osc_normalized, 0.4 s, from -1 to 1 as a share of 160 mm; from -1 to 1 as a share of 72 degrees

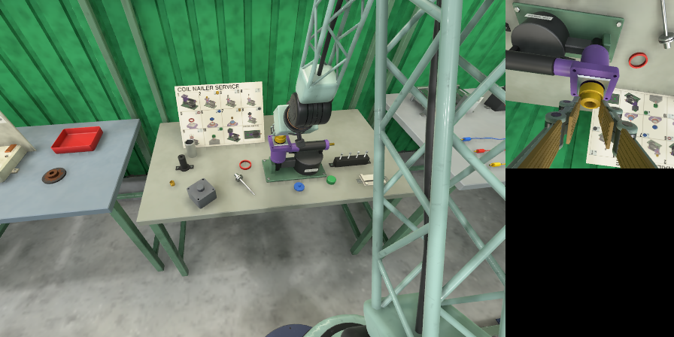R 774 -9 238, 68 0 -74, 1 100 0, 35. Camera 59 200 815, 67 -9 -73, -13 -99 0

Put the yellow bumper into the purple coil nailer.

[-0.002, 0.005, -0.057, -0.008, -0.005, 0.000, 0.69]
